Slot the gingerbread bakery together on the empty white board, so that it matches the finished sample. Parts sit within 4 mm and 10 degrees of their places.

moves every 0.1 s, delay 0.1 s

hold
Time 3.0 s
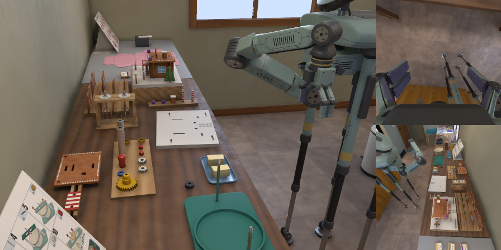C527 R602611502500600500474500596120e547583567

R500498500
R500493500e500493500
R500489500e500488500
R500490500e500489500
hold
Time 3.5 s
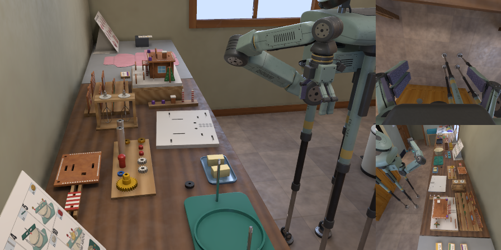C527 R602608502500600500474500596120e547579567

hold
hold
hold
R499489512501500495460
R497477524502499489460
R496468534501498483460
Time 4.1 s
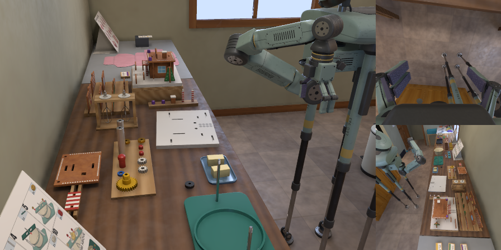C527 R602605505504600501474500596117e546581570

R495465538500498480460
R495466539499498479460e493516537
R494467539498497479460e497511542
R494469538497497480460e498514537
R493470538497497480460e496522530
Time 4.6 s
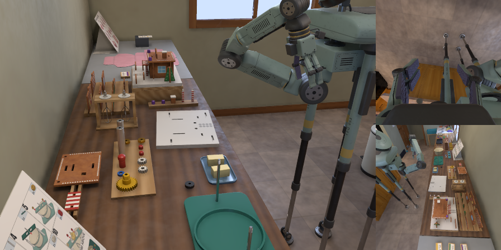C527 R599588524537593499471512595076e543589588

R492472539496496480460e496526525
R492474540496496480468
R491476542495496480500
R490478543495495480500
R489480545496494480500e500529520
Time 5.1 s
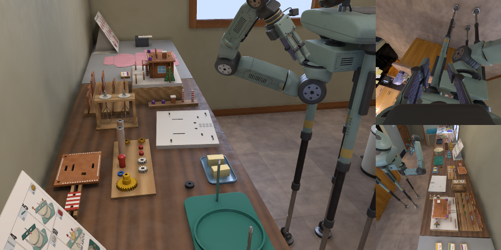C527 R595574545567574495473531591031e541604600

R489482548497493481500
R489485552497491482500e499535509
R488489552497489484500e491545479
R489495544498489488500e485549439
R489500536500490492500e488541428
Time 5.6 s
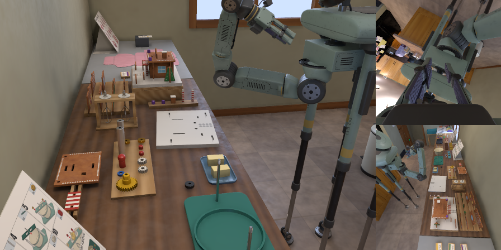C527 R589567570586550502472545585030e538623595

R490502530501491494500e495527449
R491503530500491496500e499515473
R490507532499489498500e500511456
R487510533499488501500e502507441
R485513533499487502500e504502447
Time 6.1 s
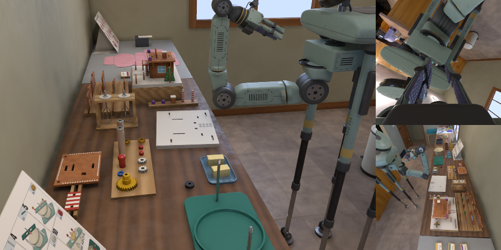C527 R584569586588544515462548579030e538632570

R482518538497486505500e507492446
R476525542495485508500e510485443
R471530539493485511500e512478447
R467533538491486512500e511475460
R465534535490487512500e508474474
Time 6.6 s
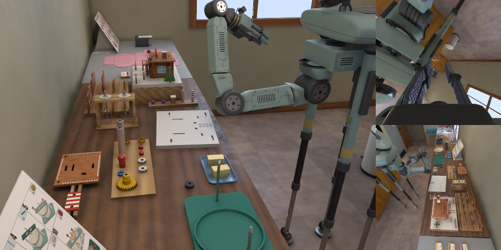C527 R572580606577556530440549564030e542624547

R462536534490488513500e506473484
R461537531489489513500e505474489
R460536530489490513500e506466491
R461536528489491513500e508459491
R459539526489492514500e509456495
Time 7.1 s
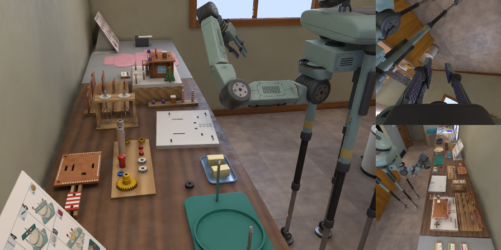C527 R553599622558576529421545542030e545609541

R458537524490492514500e510453500
R457537523490493515500e507458509
R457536522490494516500e501472518
R456537523490494516500
R456536522490495517500
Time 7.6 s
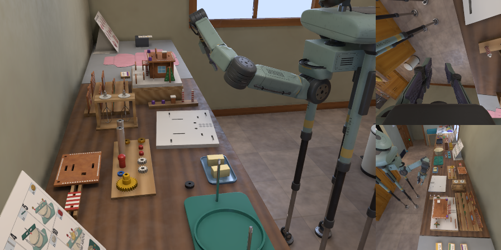C527 R531618634536592518408531525030e546593548

R456535522490496518500
R457534522491498518500
R460532521492499517500
R468529518494500515500
R478524514496500511500
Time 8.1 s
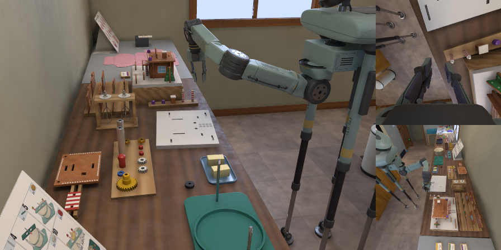C527 R510635645508600503402508518030e542592564

R488516508498500507500
hold
hold
hold
R499510501500499501500
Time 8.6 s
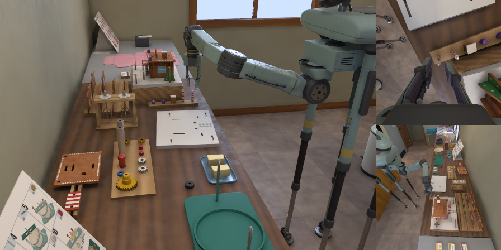C527 R506641647500600500402500518030e542592566

R498521502500499502500
R498527502
R499526501
R500522500
R500517500
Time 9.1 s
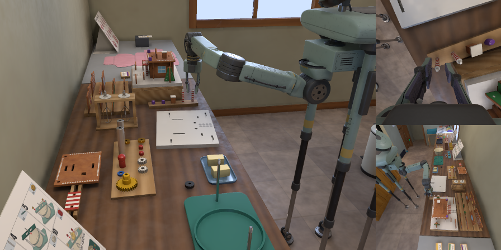C527 R505652648499600500401499517030e541597565

R500509500
hold
hold
R500500500500500500470
hold
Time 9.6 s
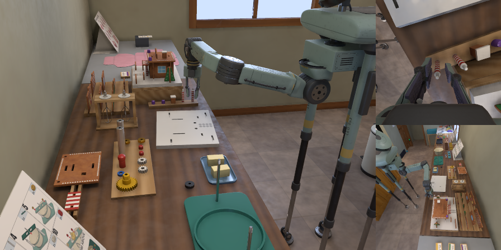C527 R505655648498600500401499517030e540598564

hold
hold
hold
hold
hold
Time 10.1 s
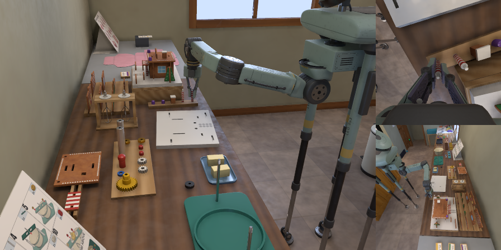C527 R505655648499600500401499517009e540598565

hold
hold
hold
R500485499
R501472494500499500500
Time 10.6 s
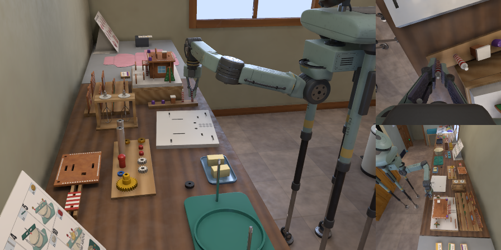C527 R505654648499600500401499517008e540598565

R501470476500497500500
R501480457500495500500
R501489446500493499500
R502493444500493499500
R502496443500493499500
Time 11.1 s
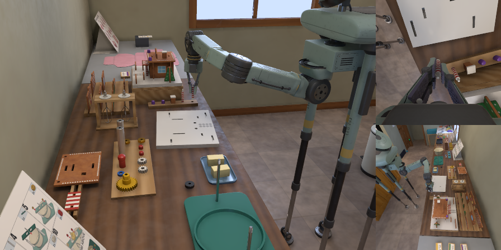C527 R506643627498600500400498508008e547592547

R502498442500493500500
R502501442499493500500
R502503445499493499500
R502506447500493499500
R501510451500494500500
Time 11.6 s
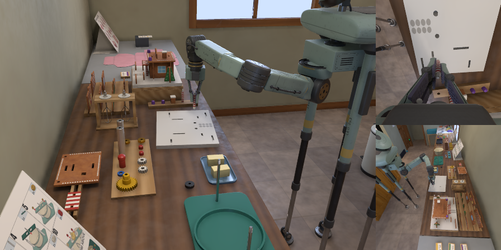C527 R507644598498600500400498495008e559593524

R501515465499496500500
R501518479499497499500
R500513491
R500505497
hold
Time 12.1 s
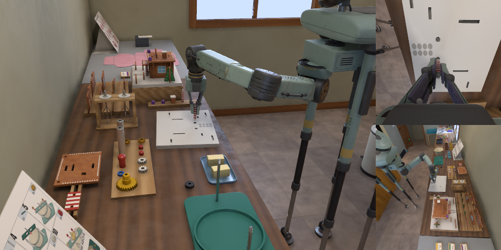C527 R508650587499600500400499491008e564596517

hold
hold
R500502500
R500504500499500500500
R500506500498500500500
R500506500
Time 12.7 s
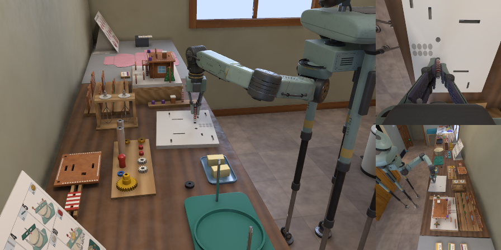C527 R508651588499600499400499491008e564596517

R500506500
R500506500
R500506500
R500506500
R500504500
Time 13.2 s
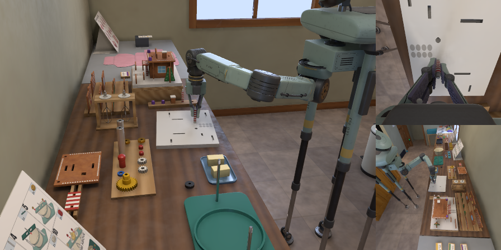C527 R508654587499600498400499491008e563597517

hold
hold
R500500500500500500521
hold
hold
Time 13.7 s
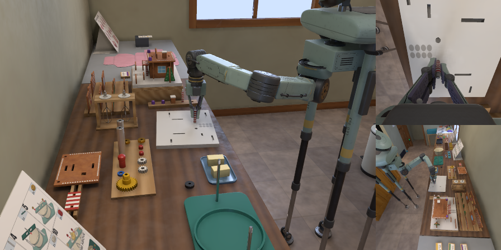C527 R508655587499600498400499491013e563598517

hold
hold
hold
R500499500
R500489500
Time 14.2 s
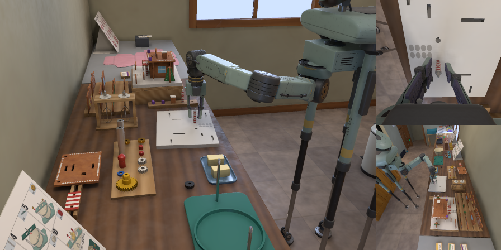C527 R508655587499600498400499491030e563598517

R500475501
R499465507500501500500
R496461515500502499500
R492470529500504499500
R489479542500505500500
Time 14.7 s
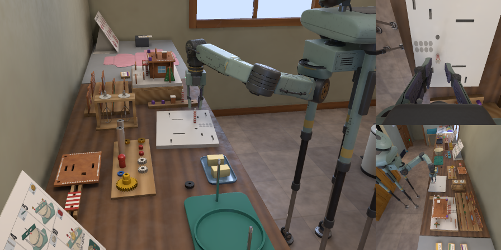C527 R507641591499600498400499493030e561590524

R488489551500506500500
R487492553501507500500
R488496551501507500500
R487497552501507500500
R487499552500506501500
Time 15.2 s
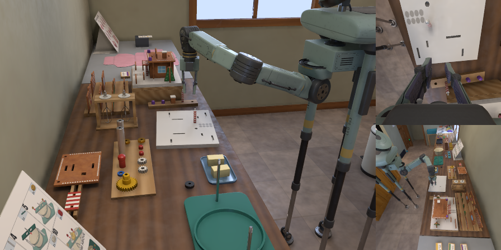C527 R500636617500600499400500504030e548589546

R487501552501506501500
R488504550501507501500
R489507544501506500500
R491512534501504500500
R495517520501503501500
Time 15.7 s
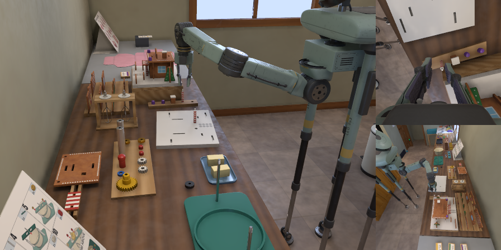C527 R494637642501600499401501515030e542592569

R497514508
hold
R500501501
hold
R500501500
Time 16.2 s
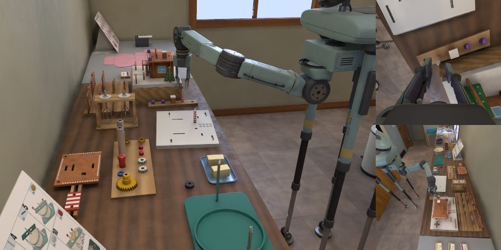C527 R493641646500600500401500517030e541594570

R500512499
R500527499
R500535499
R499531500
R500518500
